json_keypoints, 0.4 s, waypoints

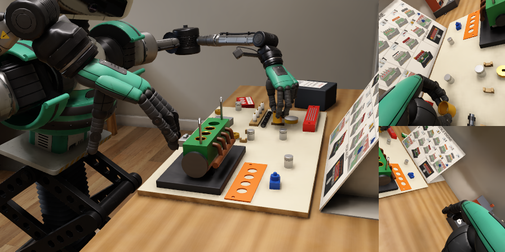R 459 -397 1028, 0 1 -100, 87 50 1, 96, tips 15 -12 123, 21 106 124, 4 106 125, -13 107 122, -28 104 102. L 563 278 867, -1 0 -100, -64 76 0, 20, tips 16 -30 124, 24 -64 125, 7 -64 126, -10 -40 61, -21 -40 55. Base. Camera 759 -907 1256, -35 87 -34, 93 36 -6
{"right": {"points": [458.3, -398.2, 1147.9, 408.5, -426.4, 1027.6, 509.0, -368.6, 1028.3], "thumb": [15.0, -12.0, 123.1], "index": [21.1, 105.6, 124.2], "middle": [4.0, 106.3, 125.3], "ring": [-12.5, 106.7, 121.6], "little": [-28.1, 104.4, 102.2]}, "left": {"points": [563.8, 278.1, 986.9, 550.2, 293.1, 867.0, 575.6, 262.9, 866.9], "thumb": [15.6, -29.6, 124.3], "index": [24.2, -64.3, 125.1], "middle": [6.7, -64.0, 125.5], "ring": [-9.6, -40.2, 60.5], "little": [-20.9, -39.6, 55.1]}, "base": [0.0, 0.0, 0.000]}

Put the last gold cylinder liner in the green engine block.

{"right": {"points": [458.0, -398.8, 1147.8, 408.3, -426.9, 1027.4, 508.8, -369.1, 1028.3], "thumb": [14.9, -12.0, 123.1]}, "left": {"points": [534.3, 207.2, 1042.1, 526.6, 216.8, 922.1, 541.5, 197.2, 922.1], "thumb": [16.3, -44.0, 120.1], "index": [23.1, -57.5, 123.2], "middle": [6.4, -58.0, 123.2], "ring": [-9.6, -40.8, 57.8], "little": [-20.9, -40.0, 53.5]}, "base": [0.0, 0.2, 0.000]}
